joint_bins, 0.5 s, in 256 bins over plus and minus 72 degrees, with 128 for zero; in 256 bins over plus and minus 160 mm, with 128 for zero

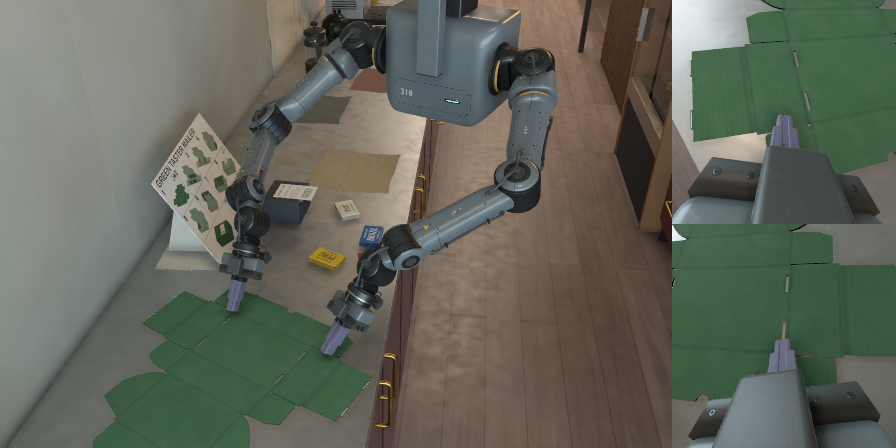R joints 52 30 -62 66 -33 -32 76, 724 -199 21, 64 14 -76, 21 -98 0, 0. L joints 65 21 -87 62 -28 -24 91, 725 80 21, 63 -23 -74, -34 -94 0, 0. Torso joints 511. Base. Camera 1596 727 1063, -68 -48 -55, -55 83 -4

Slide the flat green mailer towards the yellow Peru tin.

127 125 133 142 93 112 154 1 128 139 136 147 95 123 143 0 128 128 128 128
